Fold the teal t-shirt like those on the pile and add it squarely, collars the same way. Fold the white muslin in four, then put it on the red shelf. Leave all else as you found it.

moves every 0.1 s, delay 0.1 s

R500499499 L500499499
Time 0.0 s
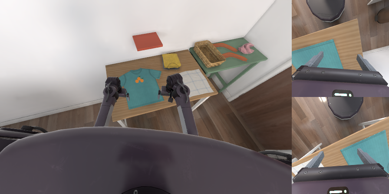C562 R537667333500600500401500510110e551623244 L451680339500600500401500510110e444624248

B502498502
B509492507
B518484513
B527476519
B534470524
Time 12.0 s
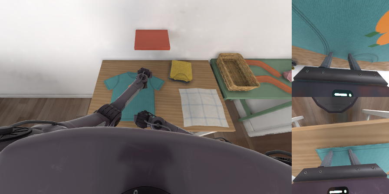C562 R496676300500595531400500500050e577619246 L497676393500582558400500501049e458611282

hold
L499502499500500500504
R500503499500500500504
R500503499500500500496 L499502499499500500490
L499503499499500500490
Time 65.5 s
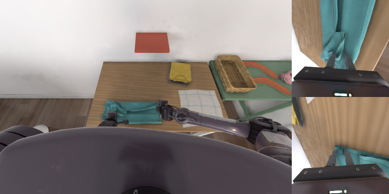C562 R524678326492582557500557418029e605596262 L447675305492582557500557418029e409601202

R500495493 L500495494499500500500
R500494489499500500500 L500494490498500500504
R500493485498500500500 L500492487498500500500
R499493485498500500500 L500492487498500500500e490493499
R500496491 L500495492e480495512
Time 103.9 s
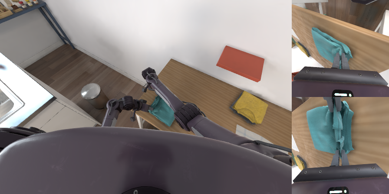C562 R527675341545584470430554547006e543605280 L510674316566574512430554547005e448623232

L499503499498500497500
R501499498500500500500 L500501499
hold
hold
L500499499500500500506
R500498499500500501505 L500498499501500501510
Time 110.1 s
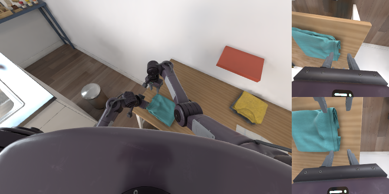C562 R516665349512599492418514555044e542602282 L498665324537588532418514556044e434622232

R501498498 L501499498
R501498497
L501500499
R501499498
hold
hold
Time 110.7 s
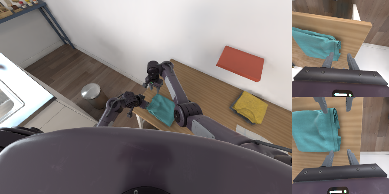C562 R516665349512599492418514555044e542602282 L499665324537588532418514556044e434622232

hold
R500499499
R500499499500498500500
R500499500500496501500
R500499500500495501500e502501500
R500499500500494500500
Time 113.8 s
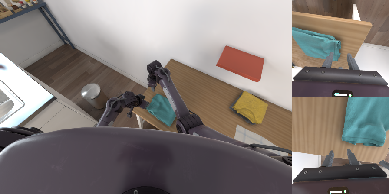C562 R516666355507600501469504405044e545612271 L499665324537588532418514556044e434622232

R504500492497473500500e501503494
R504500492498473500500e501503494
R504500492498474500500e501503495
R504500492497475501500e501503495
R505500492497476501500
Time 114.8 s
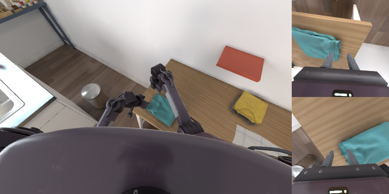C562 R519666348506600498558495419044e547616264 L499665324537588532418514556044e434622232

R503499494498485501500e502503496
R502499495499487501500e501501498
R501500495499488501500e501501498
R501500496499490500500e501500499
R501499497500492500500
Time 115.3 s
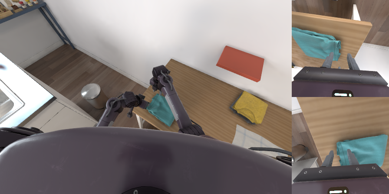C562 R521666345504600497577495437044e547617261 L499665324537588532418514556044e434622232

R501499497500494501500
R501499497500496500500
R501499498500497500500
hold
hold
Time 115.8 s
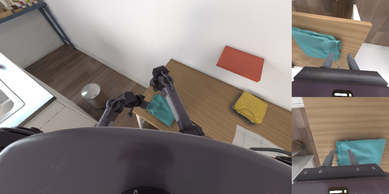C562 R521666344504600497583495444044e548618260 L499665324537588532418514556044e434622232

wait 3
R500500500
hold
hold
R500499499
hold
hold
R500499499 L501499499499498499500
L501499499498494498500
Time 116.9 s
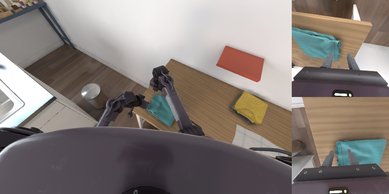C562 R521667345504600497583495444044e548617260 L499665324537588532418514556044e434622232

L502499499496489496500e503500499
L503499499494485494500
L503500500493481493500e505501499
L504500500491477492500e503501500
L504499500489473490500e506500498
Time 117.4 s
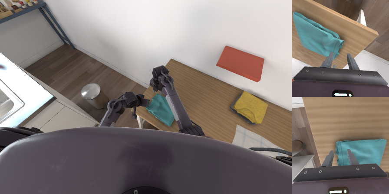C562 R521666345504600497583495444044e547617261 L500665324537587532408528529044e436622230

L504499499488470488500e508500496
L504500499487467488500e508500495
L504500499486465487500e510500496
L505500498485463486500e510499496
L504500498484461486500e510499496
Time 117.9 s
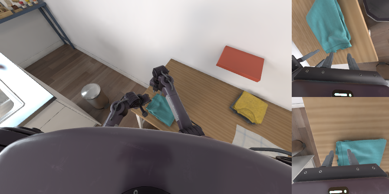C562 R521666345504600497583495444044e547617261 L502665324537587533421548462044e440622228

L503500498484461486500e510499496
L503500498484461485500e510499496
L503500497484461485500e510499496
L502501497484462486500e510499496
L502501497484463487500e510498496
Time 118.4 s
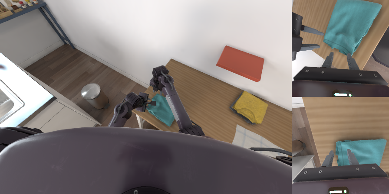C562 R521666345504600497583495444044e547617261 L504665324536587533486540409044e445621224

L502501496485465488500e509498497
L502501496486468489500e508499497
L502501496487471490500e507499498
L501501496489474491500e506499498
L501501497491478493500e506499498
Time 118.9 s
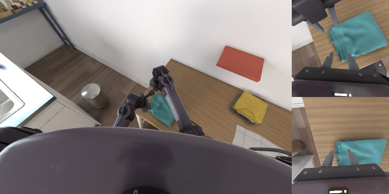C562 R521666345504600497583495444044e547617261 L505666322536588531550510414044e450621222

L501500497492483494500e505499499
L501500497494487496500
L500500498497491497500
L500499499499496499500
L500499499499499500500
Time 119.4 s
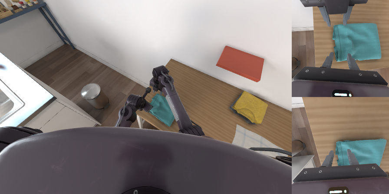C562 R521667345504600497583495444044e547617261 L505667321536588530571495430044e452620220

hold
hold
R501501499500500500503 L500501500500500500503
R501503499500500499506 L501502500500500499506
R502506498499500499500 L502503500
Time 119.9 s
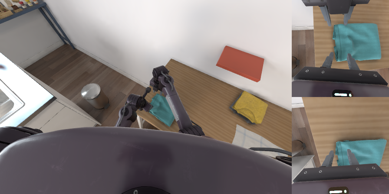C562 R521667345504600497583495444044e547617261 L505667321536589529572494431044e452620221

R503507498499500499500 L503505499500500499500e501501502
R502504499 Le496502505
Le493503506
R500499499500500500504 L499499500500500500504e493503506
R501503498500500499500 L500502499500500499500e500501504
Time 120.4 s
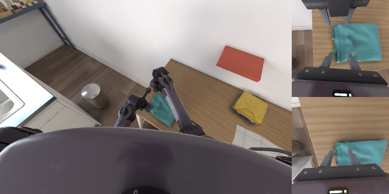C562 R522669345506600496583493444054e548617261 L506668321537588529572493431054e451620221

R502506498499500499500 L501506499499500498500e508499500
R502508499499501499500 L502507499e509498499
R501508499 L502507498e505499500
R501508498500500499500 L501507498e503500501
R501508498 L500508498500500499500e503500501
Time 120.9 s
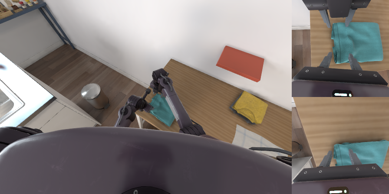C562 R522673344507600495582491444054e548617261 L506672321538588528572491431054e452620221

R500507499 L500508499e502500502
R500508499 L500508499e502500503
R500506499500500499500 L500506499e502500502
R500504499 L500505499499500499500e502501502
Le502501503
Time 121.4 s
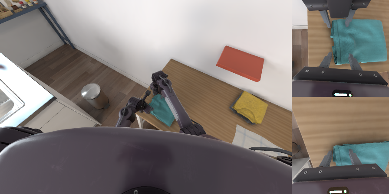C562 R523678344509599494582490444054e549617262 L506676321539588528571490431054e453620221

L500500499500500500500
R500499499
hold
hold
R500503499 L500502499
R500507499 L500505499
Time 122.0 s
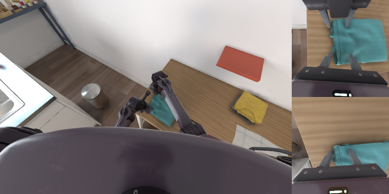C562 R523678344509599495582490444054e549617262 L507677321540588528571490431054e453620222

R500507499
R500505499
R500504499 L500500500
hold
R500502499 L500501499
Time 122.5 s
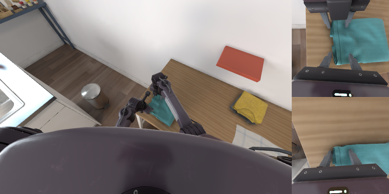C562 R523681344509599494582489444054e549617263 L507678321540588528571490431054e453620222

L500501499
L500501500
L500501500
R500503499 L500501499
L500501499
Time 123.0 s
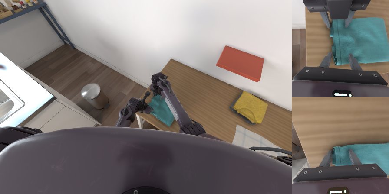C562 R523681344509599494582489444054e549617263 L507679321540588528571490431054e453620223

hold
hold
hold
L500502499
R500502499 L500504499
hold
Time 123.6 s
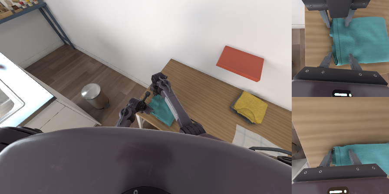C562 R523681345509599494582489444054e549617263 L507680321540588528571490431054e453620223

hold
hold
L500502499
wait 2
R500503499
R500503499500500501491 L500502499500500501490
R501502498 L501502499500500500490
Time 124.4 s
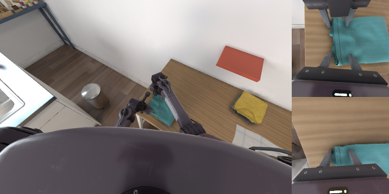C562 R523681345509599494582489444054e549617263 L506680322540587528571489431054e453620223

R502502497499500500490 L502502498
R503503497499500499500 L503502497
R504503497 L502502498500500500490
R504503497500500500490 L503502497500500500490
R503503497500500500490 L502502498500500500495
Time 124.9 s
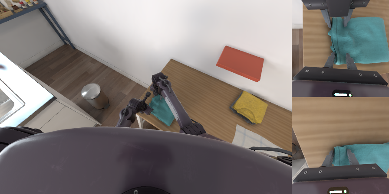C562 R524681344510599493582488444039e549617263 L508680321541587527571488431035e454620223

R503503497500500499490 L502502498499500500500
R503504497 L502503498499500500493
R502503497499500500497 L503503497
R503503496499500500490 L503503497500499500495
R504504496 L503503497
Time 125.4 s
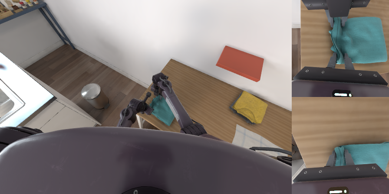C562 R525681343511599493582487444021e550617263 L509680320542587527571487431020e455620222

R504503496499500500490 L503503497499500500490
R504504496499500500490 L503503497499500500490
R504504496500500500494 L503503497500500500494
R504504496500500500494 L503503497500500500494
R503504497
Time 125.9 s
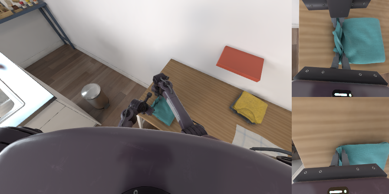C562 R526681342511599493582486444008e551617262 L510680319542587527571487431008e455620222

L501503498
hold
hold
R502503497
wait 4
R502504498
hold
hold
R503501498 L501501498500501501500
R503499497500501501500 L502498497
R503496497 L503495497500501501500
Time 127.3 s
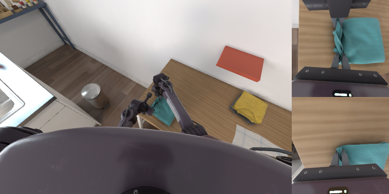C562 R527681342511599492582486444008e551618261 L510680319542587527571487431008e455620221

R504492497501501501500 L503493497500501502500e501500500
R504490497501501501500 L503490497501502502500e502499500
R504488497501501502500 L504488498501502502500e501500501
R503487498501502502500 L503488498501501502500e500501502
R504488498501502502500 L503488499501502502500e498501503
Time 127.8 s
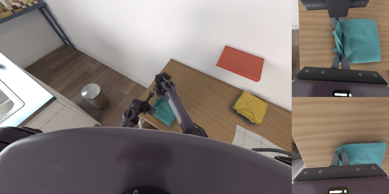C562 R528677341509599494581489442008e551619258 L512675318540588526570490429007e454620220

R505488497502502502500 L503488499501503503500e495502505
R505487497503503503500 L503487499503503503500e492503507
R506487497503504504500 L503487499503504504500e490503508
R507487497503504504500 L504487499503504504500e491503510
R507488497503504503500 L505488500503504503500
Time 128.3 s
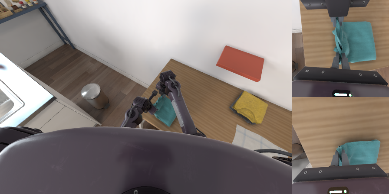C562 R531670340503600498578496438008e551620253 L513669318536589527566496425007e450621223

R507489498502504503500 L504489500503504503500
R506491498502503502500 L503490500502503503500
R504493498502502502500 L502493499501502502500e499502506
R503496498
R501498499500500500500
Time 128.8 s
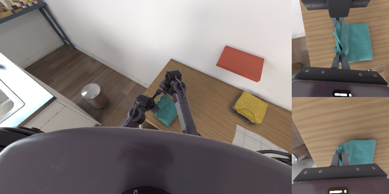C562 R535664339497600502574503433007e550622249 L516663318533590529561503421007e446622228

hold
hold
hold
hold
L500499499
L500499500e494501506
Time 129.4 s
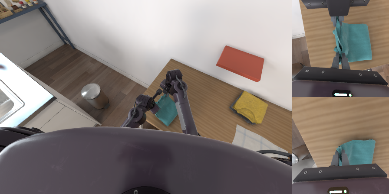C562 R535664339497600502574503433007e550622249 L516663318533590529561503421007e446622228

L500499500e489502509
R499500499 Le490501508
R499499499 L499498500501501500500
R498497500502502501500 L498497502502502500500e495501504
R498494501503504501500 L497495504503503500500
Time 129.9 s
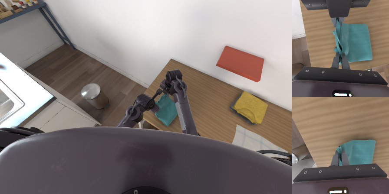C562 R535664339498600502574503433007e550622249 L516663318533590529561504421007e442623231

R498493503503505501500 L495493506504504501500
R497491505504506502500 L494492508504506501500
R497490506505507502500 L492490511504507501500
R497490506505508502500 L492489512505508502500
R497489506505508502500 L492490512505508502500
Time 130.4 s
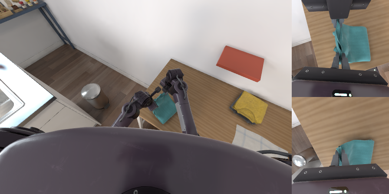C562 R533660341495599509567510426007e550622248 L513659323535588532553510416007e442623232

R496489506505508502500 L492490512505508502500
R496489506506508502500 L492490511505508502500
R496490506506507502500 L492489512506507502500
R496490506505507502500 L492489512506507502500
R496489506505507502500 L492489511505507502500
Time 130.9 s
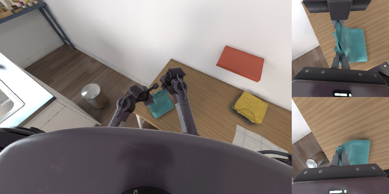C562 R531655345494598520554520419007e550622247 L508654330536586536539521410007e446623232

R496489506506507502500 L493490511505507502500
R496490505506507502500 L493490511506507502500
R496490504505507502500 L493490511506507502500
R495490505506507502500 L493490511505507502500
R495490506506507502500 L493491510505506502500e506500510
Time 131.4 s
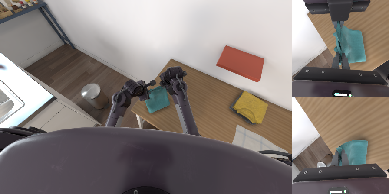C562 R529649349493595531542530414007e552622247 L504648337538583540525532409007e452623234

R495491505506506502500 L494490510506506502500e502500510
R496491505506506502500 L493491511506506502500e504500509
R496490505506506502500 L493490511506506502500e505500510
R496490505506506502500 L494490510506506502500e503500511
R496490505506506502500 L495490510506506501500e502500511
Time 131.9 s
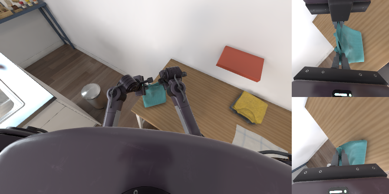C562 R527644352494591542530542414007e556622247 L500643343540580544513542410007e455623238

R496490504506506502500 L495490510506506501500e501501512
R496490504506505501500 L495491509506506502500e500501512
R496491504506505502500 L495491509506505502500e500501512
R497491504506505502500 L495490509506505502500e500500511
R497490504506504502500 L496490510506505502500e499499511
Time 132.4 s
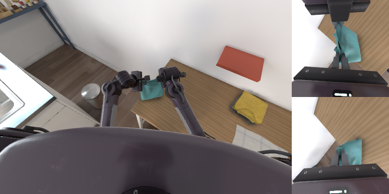C562 R525639355497585552519552417007e562621249 L498638349543576548502553415007e455623244

R497490505506504503500 L496490510505504502500e496499511
R497490504506504503500 L496490509506504503500e494500511
R497490504506504503500 L496490509506504503500e493501510
R497490504506504503500 L496490509505503503500
R497490504505503502500 L496490508505503503500
